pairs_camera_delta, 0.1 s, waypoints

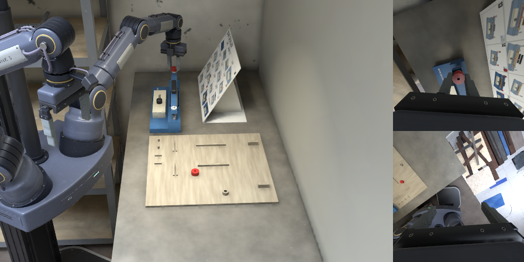R -295 -9 1107, -1 83 56, -45 50 -74, 110. L -104 -295 2211, 0 83 56, 94 19 -27, 29. Base. Camera 1138, 0 -83 -56

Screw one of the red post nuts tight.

R: position x=+1 y=+0 z=+0 rotation rx=+0.0 ry=+0.0 rz=-0.1 | L: position x=+0 y=+0 z=-1 rotation rx=-0.1 ry=+13.6 rz=+9.3 grip=-13 | base forward=+0 left=-1 turn_left=+0.0
